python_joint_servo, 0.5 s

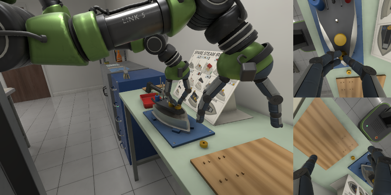R joints 11 0 102 -20 -67 -149, 508 -342 174, 0 0 -100, -76 65 0, 126, tips 0 -73 145, 12 71 147, -12 72 147. L joints -35 14 75 -16 -52 -154, 529 -69 114, -1 0 -100, 96 -27 -1, 3, tips 0 10 145, 12 -10 146, -12 -10 146. Torso joints 820. Base. Camera 235 -558 344, 31 89 -35, 93 -35 -8
right.servo_j([0.199, -0.004, 1.777, -0.345, -1.164, -2.597])
right.gripper.move(0.126)
right.move_thumb(0.000, -0.073, 0.145)
right.move_index(0.012, 0.071, 0.147)
right.move_middle(-0.012, 0.072, 0.147)
left.servo_j([-0.618, 0.240, 1.302, -0.277, -0.901, -2.692])
left.gripper.move(0.003)
left.move_thumb(0.000, 0.010, 0.145)
left.move_index(0.012, -0.010, 0.146)
left.move_middle(-0.012, -0.010, 0.146)
torso.move(0.820)
base.move(0.000, 0.000, 0.000)

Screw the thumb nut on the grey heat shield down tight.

right.servo_j([0.199, -0.003, 1.777, -0.345, -1.164, -2.597])
right.move_middle(-0.012, 0.071, 0.147)
left.servo_j([-0.705, 0.453, 0.989, -0.693, -1.494, -1.458])
left.move_thumb(0.000, 0.011, 0.146)
left.move_index(0.012, -0.010, 0.147)
left.move_middle(-0.012, -0.010, 0.147)
